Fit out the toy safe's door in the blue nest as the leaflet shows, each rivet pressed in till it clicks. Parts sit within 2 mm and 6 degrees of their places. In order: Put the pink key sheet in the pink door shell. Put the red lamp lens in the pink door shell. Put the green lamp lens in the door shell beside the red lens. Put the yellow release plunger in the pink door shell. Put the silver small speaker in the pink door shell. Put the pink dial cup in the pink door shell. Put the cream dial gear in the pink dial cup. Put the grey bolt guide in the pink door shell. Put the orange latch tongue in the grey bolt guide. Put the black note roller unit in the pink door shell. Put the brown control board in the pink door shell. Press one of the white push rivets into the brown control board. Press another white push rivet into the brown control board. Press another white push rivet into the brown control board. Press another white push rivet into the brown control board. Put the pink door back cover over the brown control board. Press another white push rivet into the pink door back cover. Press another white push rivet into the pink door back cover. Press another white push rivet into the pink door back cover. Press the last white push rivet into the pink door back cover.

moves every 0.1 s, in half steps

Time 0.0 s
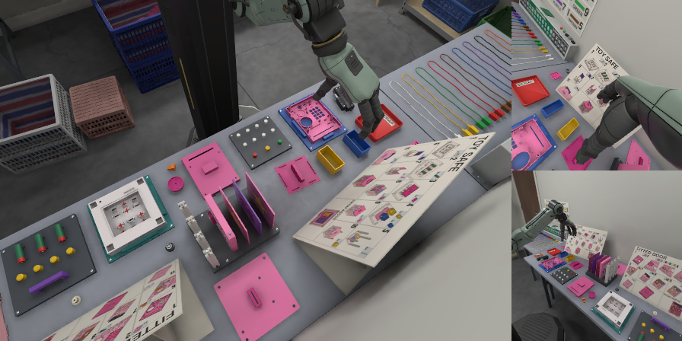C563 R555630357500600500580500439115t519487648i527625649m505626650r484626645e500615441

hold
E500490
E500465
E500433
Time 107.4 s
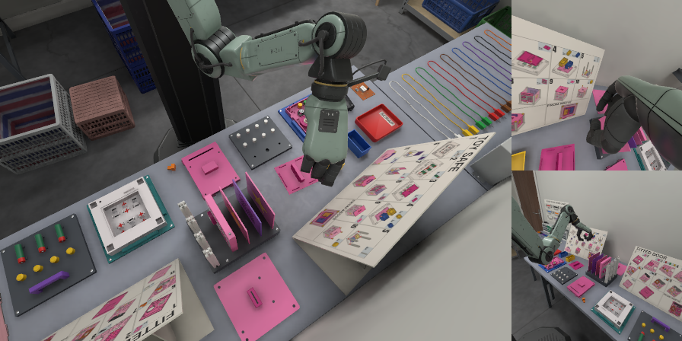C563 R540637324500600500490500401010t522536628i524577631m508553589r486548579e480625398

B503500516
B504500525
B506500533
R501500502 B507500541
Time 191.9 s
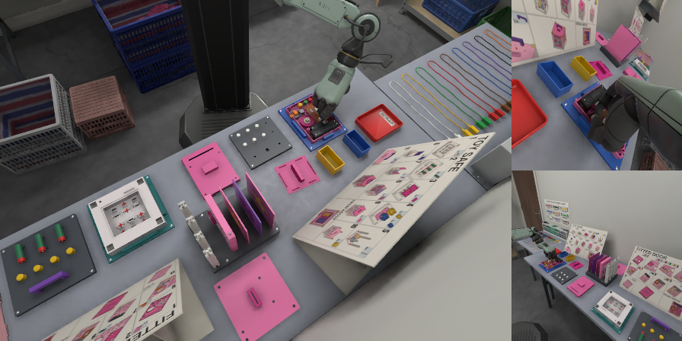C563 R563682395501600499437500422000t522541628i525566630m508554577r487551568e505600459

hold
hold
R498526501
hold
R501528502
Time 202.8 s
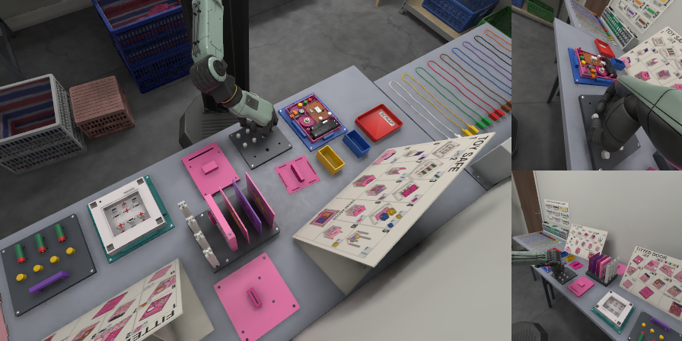C563 R506686384500600501599500486004t522539629i524572631m508552589r487548580e470608466

Rt500504500i501495500
Rt501503500i501495500
Rt500503500i500495500
Rt500498500i500499500
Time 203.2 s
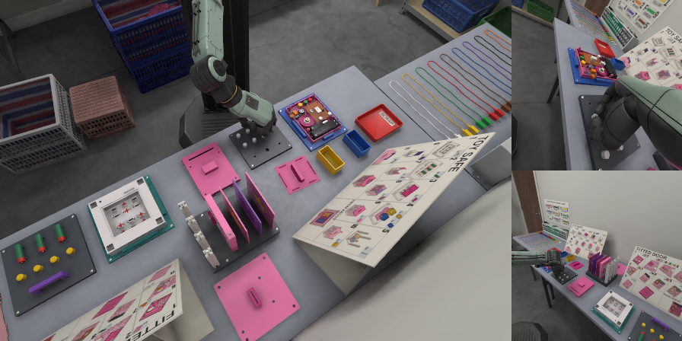C563 R506686384500600501599500486000t522542629i524568632m508552589r487548580e470608466

Rt500501498i500498498m500500499r500500499
Rt501503498i501497498m500500497r500500497
Rt501503498m500500496r500500496
Rt501504499i501496499m500500496
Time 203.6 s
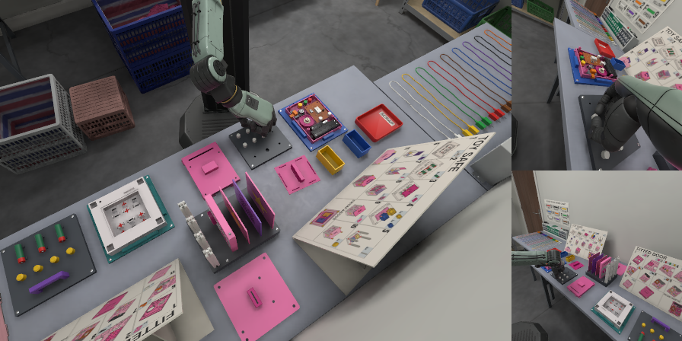C563 R506686384500600501599500486000t522542628i525567630m508553586r487548576e470608466

Rm500500496r500500497
Rt500505499i500495498m500500496r500500497
Rt501506498i501494497m500500496r500500497
R500496500t501507497m500500496r500501497
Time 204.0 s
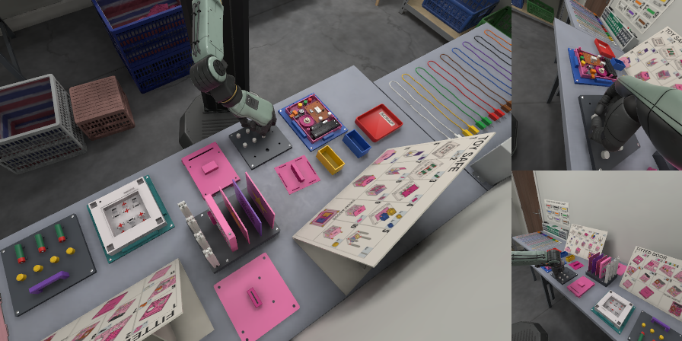C563 R506686384500600501599500486000t522542629i525567631m508553581r487549573e470608466

R500486500i501493497m500500496r500501497
R506468503
R518452508500502500500m500501497r500501497
R542452520500504500500
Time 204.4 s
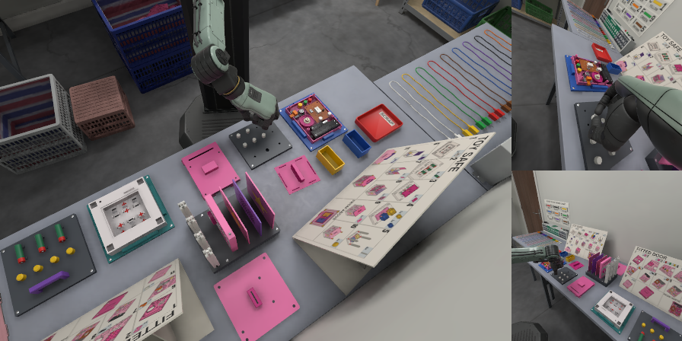C563 R509678385500600500599500484000t522542629i525567631m508553577r487550569e470608468

R569462534500508500500
R588476543500510500500r500502499
R593488545500508500500
R595494547502508499500
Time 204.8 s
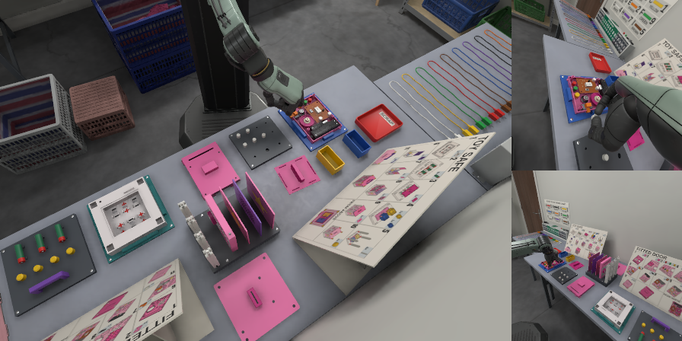C563 R528673394498600501598502478000t522542629i525567631m508554576r487552568e470608476

R595494547501510497500
R595496547499510498500
R595502547499510498500
R584512541501508497500
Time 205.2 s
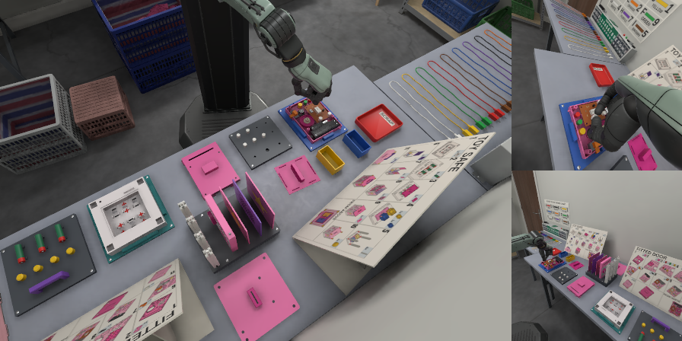C563 R549673404498600501596502471000t522542629i525567631m508554576r487552568e469608477

R562526531501506497500
R537532515
R513528506
R501518502
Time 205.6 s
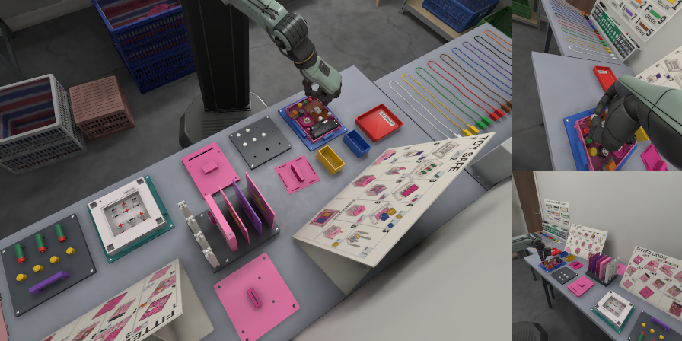C563 R556679407498600501595502469000t522542629i525567631m508554576r487552568e471608475

hold
hold
hold
R502502499502502499500
R502504499503502498500
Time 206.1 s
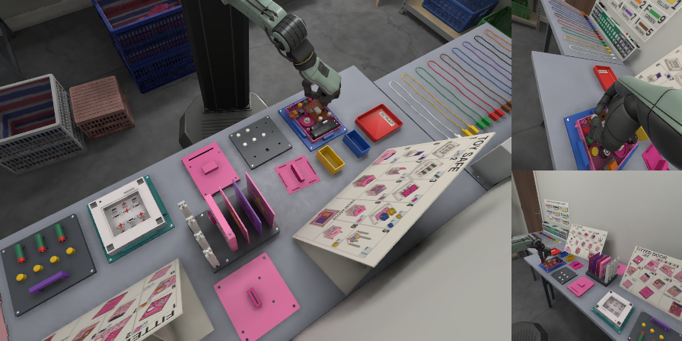C563 R556679407499600501595501468000t522542629i525567631m508554576r487552568e471608475

R502506499503500498500
R502508499503500498500
R500510500
R500508500
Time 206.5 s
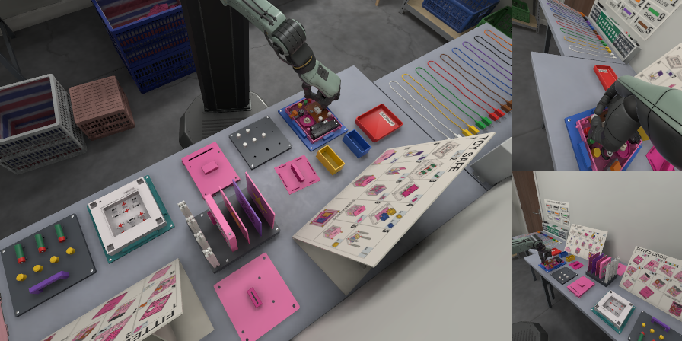C563 R556681407501600504595501468000t522542629i525567631m508554576r487552568e471608474

R500506500
R500506500
hold
hold
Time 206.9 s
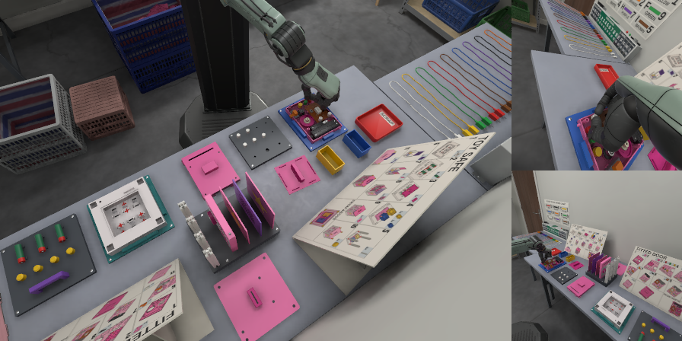C563 R556682407501600504595501468000t522542629i525566631m508554576r487552568e471608474

hold
R500502500
R500504500
R500506500
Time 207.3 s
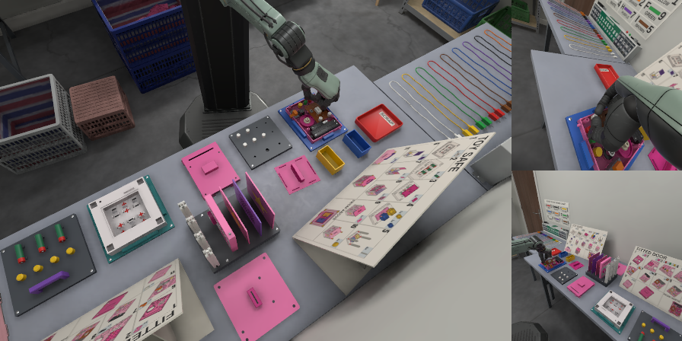C563 R557683407501600504595500468000t522542629i525566631m508554576r487552568e471608474

R500510500
R500512500
R500514500
R498516501
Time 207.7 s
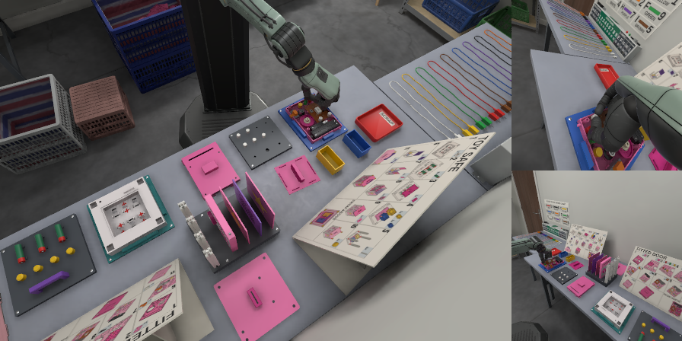C563 R557683407501600504595500468000t522541628i525566630m508554576r487552568e472608474

R498518501
hold
hold
R500508500t500506498i501496498
R500500500t500502500i500499500
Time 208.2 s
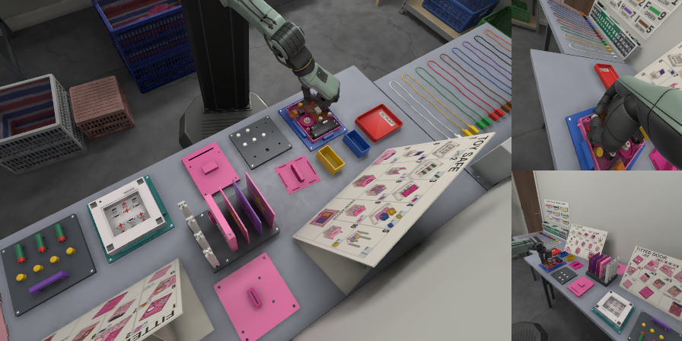C563 R557683407501600504595500468000t522541628i525566630m508554576r487552568e472608474

R500498500t500499500i500501500
R500494500
R500486500t500498500
R499480498t500497500i499505500m500499504r500498503
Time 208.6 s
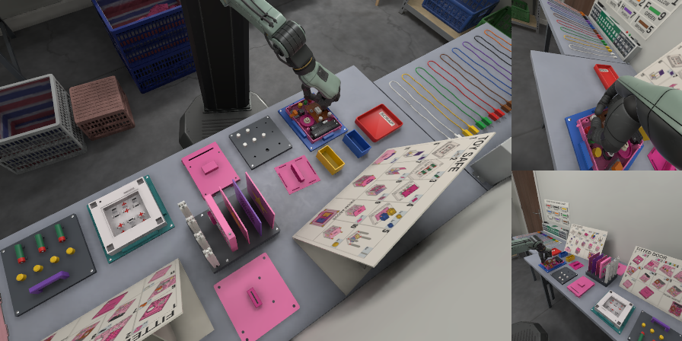C563 R557682407501600504595500468001t522540628i525567630m508554576r487552568e471608474

R494474494500502500500t500496500i499508500m500499508r500497507
R484470489500506500500t500498500m500498509r500497508
R464472475500512500500m500500507r500499507
R445478461498518501500t500501500m500500505r500499505
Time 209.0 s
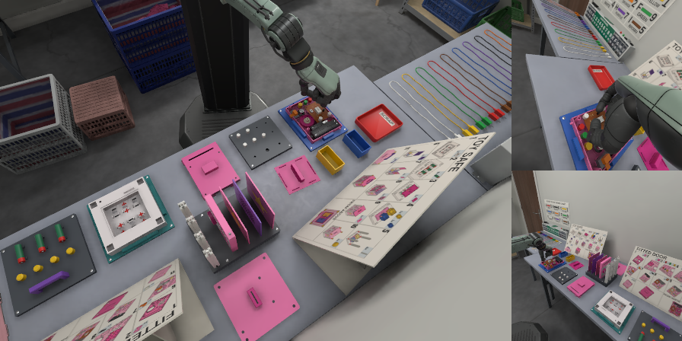C563 R552675404501600503593500463007t522537628i524574630m508552586r487549576e470608476

R429488449498522501500
R418496444498526501500m500500503r500500502
R416500440499528503500
R416504440498528504500
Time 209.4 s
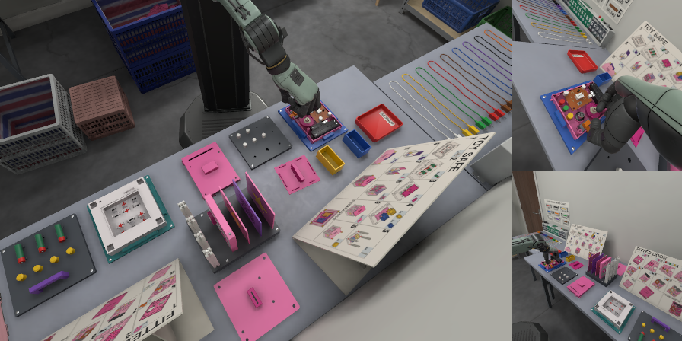C563 R535674392502600502584500446006t522538628i524575630m508552589r487548579e468608479

R416506440498528504500
R416508443498528504500
R424516445498524504500
R436528454498520504500
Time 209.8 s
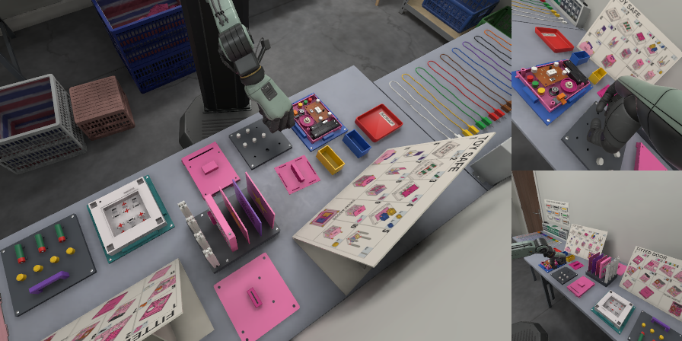C563 R517676380501600501572500430006t522538628i524575630m508552590r487549580e469608479

R460534470499514503500
R479534484498508501500
R491530493
R499524498
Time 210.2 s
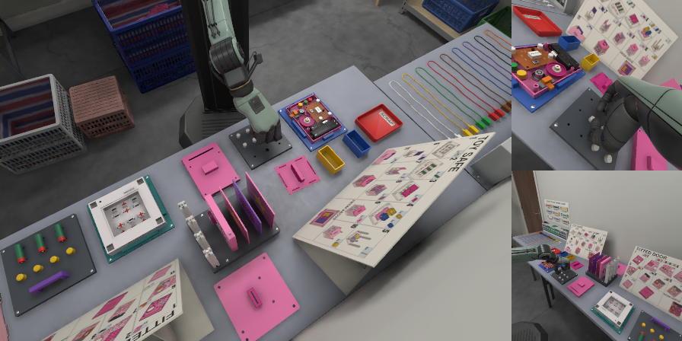C563 R511683375501600501567500425006t522538628i524575630m508552590r487549580e470608477

R500518500
R500512500
R500506500
hold
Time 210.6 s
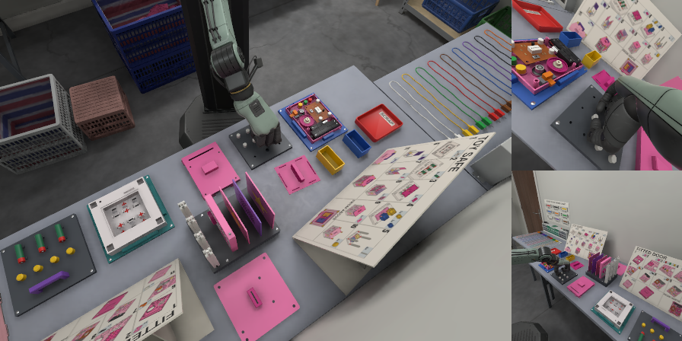C563 R511686375500600500567500425006t522538628i524575630m508552590r487549580e470608476

hold
Rt500503500i500497500
Rt500504500i500496500
Ri501496500
Rt500503500i501496500
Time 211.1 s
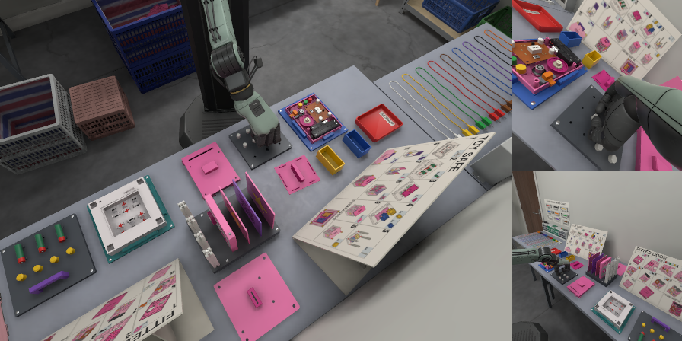C563 R511686375500600500567500425001t522541628i524571630m508552590r487549580e470608476

Rt500503500i501496500
Ri500496500
Rt500498500i500496500
Rt500500499i500499500
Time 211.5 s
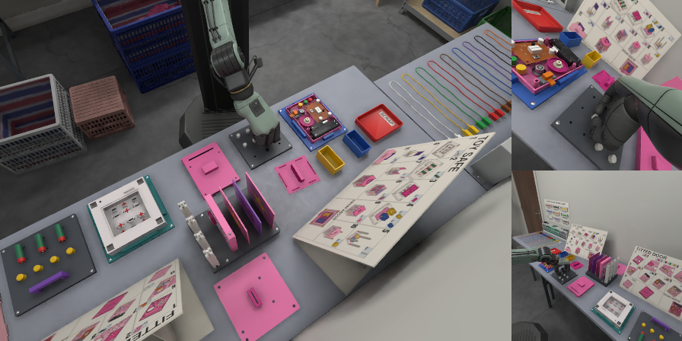C563 R511686375500600500567500425000t522541629i525567631m508552590r487549580e470608476

Rt500503498i500498498m500500498r500500498
Rt500505498m500500496r500500496
Ri501497499
Rt501505499i501496499m500500496r500500496
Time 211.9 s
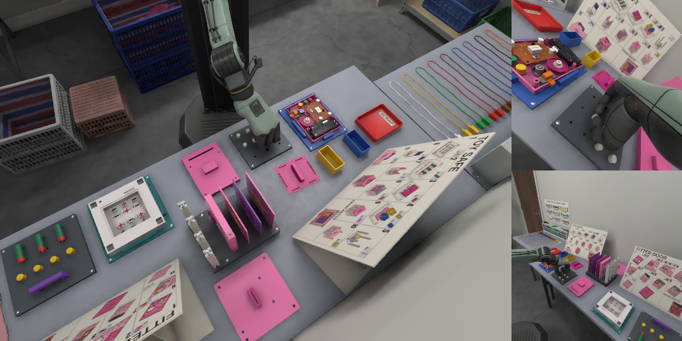C563 R511686375500600500567500425000t522543628i525567630m508552586r487549576e470608476

Rt501505498i501495498m500500496r500500497
Rt501506497i501494497m500500496r500500497
Rt501507497m500500496r500501497
R500496500
